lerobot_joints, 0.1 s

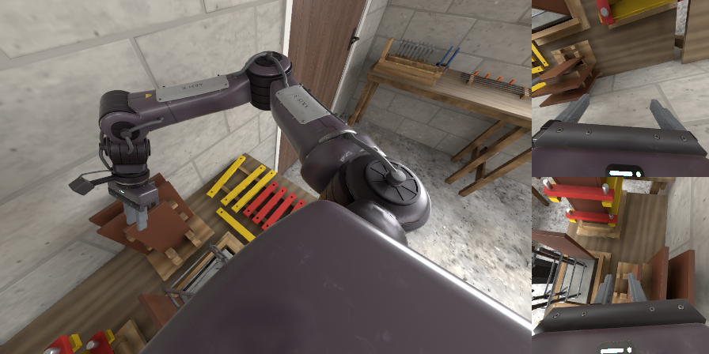R joints 95 30 -96 94 -61 22 57, 482 17 309, -11 49 -87, 98 22 0, 28. L joints 139 50 -129 98 -73 24 -65, 543 286 434, 24 -9 -97, 34 94 0, 110. Torso joints 785. Base. Camera 104 -56 755, 38 -46 -80, -77 -64 0
{"right_j1.pos": 95.5, "right_j2.pos": 30.1, "right_j3.pos": -96.2, "right_j4.pos": 94.4, "right_j5.pos": -61.2, "right_j6.pos": 22.2, "right_j7.pos": 57.3, "right_grip.pos": 25, "left_j1.pos": 139.5, "left_j2.pos": 50.3, "left_j3.pos": -129.2, "left_j4.pos": 98.5, "left_j5.pos": -72.6, "left_j6.pos": 23.5, "left_j7.pos": -65.1, "left_grip.pos": 100, "t1.pos": 784.8, "forward.pos": 0.0, "left.pos": 0.0, "turn_left.pos": 0.0}

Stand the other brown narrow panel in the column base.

{"right_j1.pos": 93.9, "right_j2.pos": 31.5, "right_j3.pos": -95.4, "right_j4.pos": 93.3, "right_j5.pos": -60.1, "right_j6.pos": 17.7, "right_j7.pos": 63.0, "right_grip.pos": 25, "left_j1.pos": 139.5, "left_j2.pos": 50.4, "left_j3.pos": -129.2, "left_j4.pos": 98.5, "left_j5.pos": -72.6, "left_j6.pos": 23.5, "left_j7.pos": -65.1, "left_grip.pos": 100, "t1.pos": 784.8, "forward.pos": -0.1, "left.pos": 0.0, "turn_left.pos": 0.0}
